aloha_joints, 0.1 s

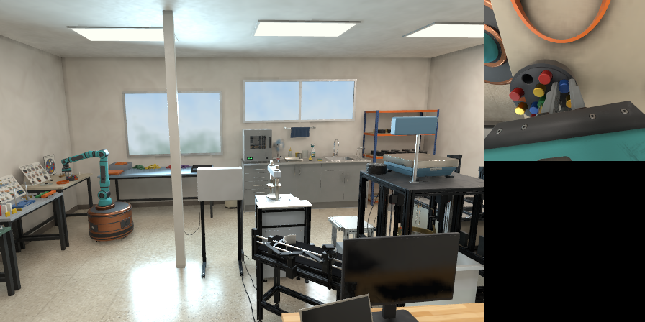R joints 19 -8 114 0 75 72, 535 -162 59, 0 0 -100, 100 -2 0, 19. Base. Camera -508 4426 897, -33 -93 -16, -94 33 -1
[0.329, -0.146, 1.983, -0.001, 1.305, 1.257, 0.17, 0.000, 0.000, 0.000]

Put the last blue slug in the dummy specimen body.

[0.329, -0.146, 1.987, -0.001, 1.302, 1.258, 0.12, 0.000, 0.000, 0.000]
